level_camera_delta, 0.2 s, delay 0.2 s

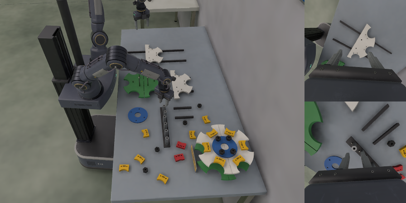R 58 1108 999, 1 100 5, 81 3 -58, 35. L -88 944 1621, 0 100 0, 88 0 48, 81. Base. Camera 2036, -1 74 67, 100 1 0

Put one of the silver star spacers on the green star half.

R502508512494493500500 L500500500 B500500500
